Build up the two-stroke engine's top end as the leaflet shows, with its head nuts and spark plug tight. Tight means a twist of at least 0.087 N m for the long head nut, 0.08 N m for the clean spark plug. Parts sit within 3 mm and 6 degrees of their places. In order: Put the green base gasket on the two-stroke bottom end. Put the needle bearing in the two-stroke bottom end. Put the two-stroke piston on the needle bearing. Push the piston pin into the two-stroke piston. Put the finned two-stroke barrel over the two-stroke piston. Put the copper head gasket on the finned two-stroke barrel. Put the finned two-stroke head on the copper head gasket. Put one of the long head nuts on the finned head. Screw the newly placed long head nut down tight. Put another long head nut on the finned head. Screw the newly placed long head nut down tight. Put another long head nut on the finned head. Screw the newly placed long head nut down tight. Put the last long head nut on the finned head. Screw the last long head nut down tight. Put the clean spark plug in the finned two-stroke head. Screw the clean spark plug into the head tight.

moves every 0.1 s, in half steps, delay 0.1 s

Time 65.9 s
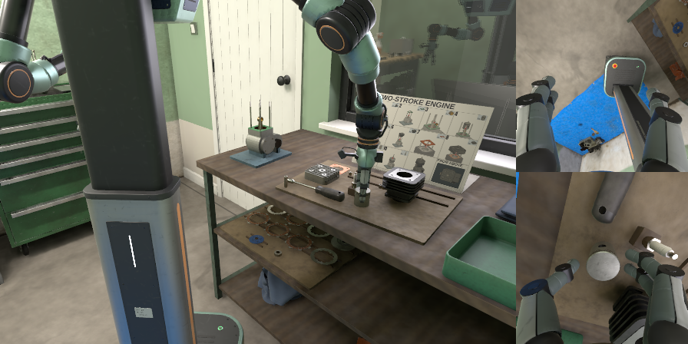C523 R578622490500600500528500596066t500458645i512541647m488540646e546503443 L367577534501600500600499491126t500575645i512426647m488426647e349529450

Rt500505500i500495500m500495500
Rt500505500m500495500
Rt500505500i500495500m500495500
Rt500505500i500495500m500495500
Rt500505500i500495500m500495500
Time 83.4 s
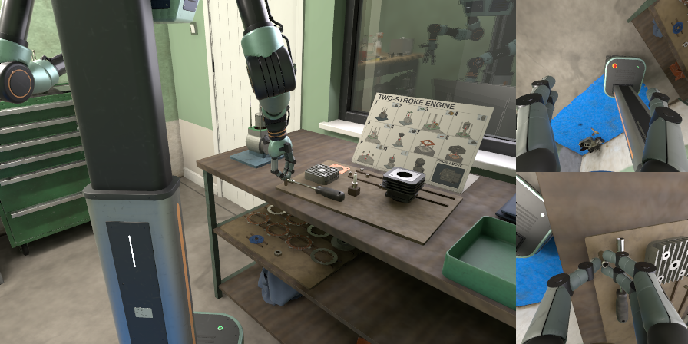C523 R520620523516598514573479565000t500491646i512509647m488506647e508527436 L367577534501600500600499491126t500575645i512426647m488426647e350529450

R511456528517524522500
R518454545526538536500
R522460555529544546500
R520466559529546552500
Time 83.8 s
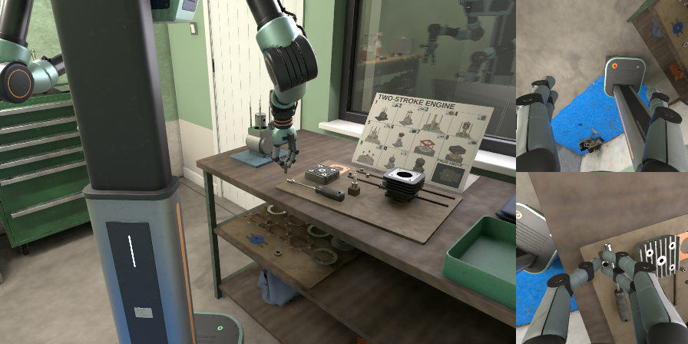C523 R522610531501597526587487547000t500491646i512509647m488505646e525519437 L367577534501600500600499491126t500575645i512426647m488426647e350529450

R519468561526546554500
R513466560523544557500
R510466563520542559500
R507468563516538561500
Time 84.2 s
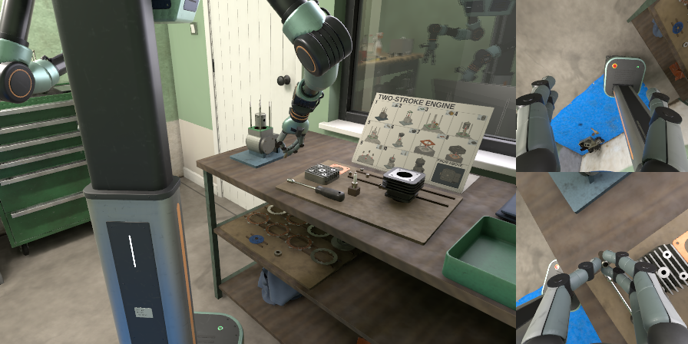C523 R525603545475585546597520516000t500491646i512509647m488505646e536514443 L367577534501600500600499491126t500575645i512426647m488426647e350529450

R504466565514536565500
R500466567511534567500
R495466568506530571500
R492466570505526573500
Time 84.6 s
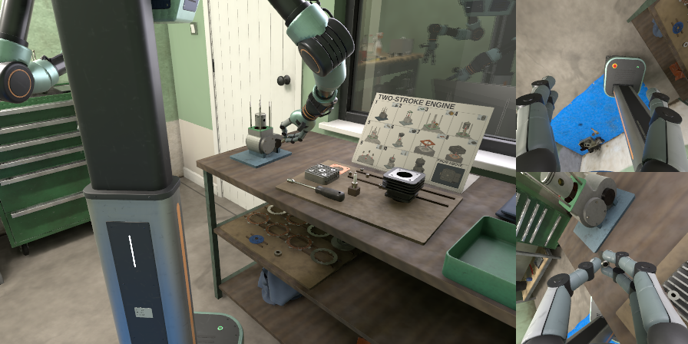C523 R525596561453564561578562496000t500491646i512509647m488505646e536518453 L367577534501600500600499491126t500575645i512426647m488426647e350529450

R488464571502522570500
R485464571500516567500
R484466564499512559500
R487474552498510547500
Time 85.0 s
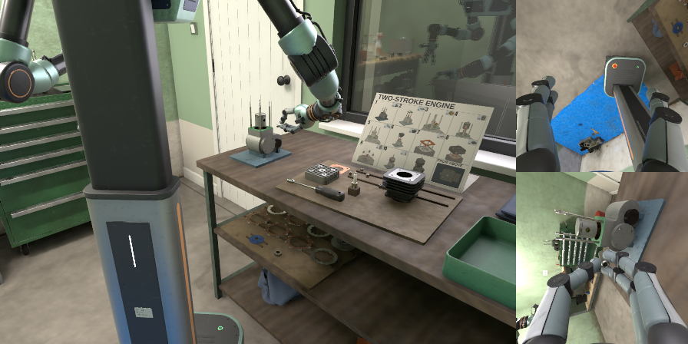C523 R523588577437535569537592487000t500491646i512509647m488505646e530525470 L367577534501600500600499491126t500575645i512426647m488426647e350529450

R491480535498508534500
R493486517499504520500
R497492503
hold
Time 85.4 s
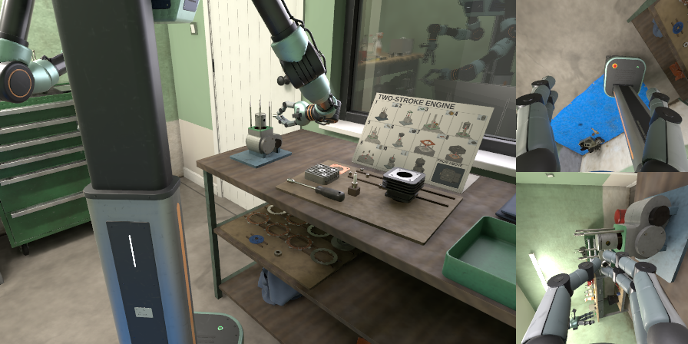C523 R520584585433521571515598485000t500491646i512509647m488505646e527527478 L367577534501600500600499491126t500575645i512426647m488426647e350529450

hold
hold
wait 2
R499498496
hold
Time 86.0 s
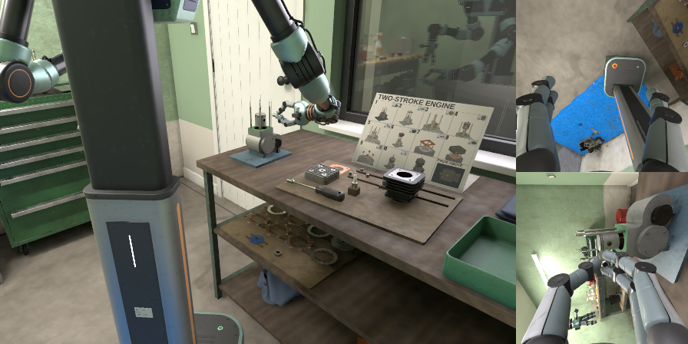C523 R520584585433521571515598485000t500491646i512509647m488505646e527527478 L367577534501600500600499491126t500575645i512426647m488426647e350529450

hold
hold
R498502494 L493510495
R498514494e489516563 L493524495e515542556
R499530496e489532563 L495538494e515560556
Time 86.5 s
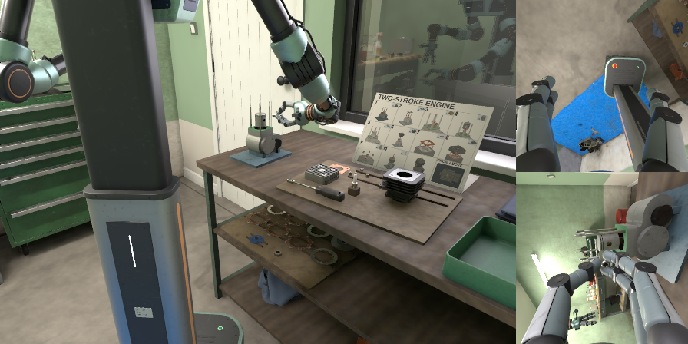C523 R520585585433521571515598485000t500491646i512509647m488505646e527528479 L367578534501600500600499491126t500575645i512426647m488426647e349530450

R500540494e489542560 L495546494e516572555
R500532494e490536559 L496540495e516566555
R499518493e490522559 L496526495e516550555
hold
